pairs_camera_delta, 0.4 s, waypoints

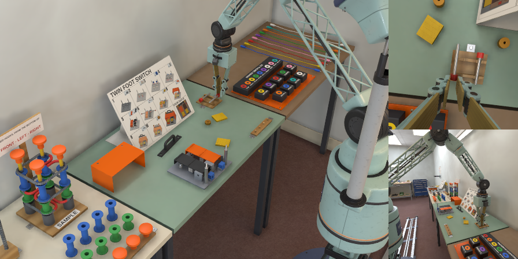R 128 -190 2606, -1 80 60, -82 -36 46, 16. Base. Camera 1443, 1 -81 -59

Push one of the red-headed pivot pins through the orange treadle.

position x=+15 y=+71 z=-143 rotation rx=-0.3 ry=+0.1 rz=-0.3 grip=-16 | base forward=+0 left=+0 turn_left=+0.0
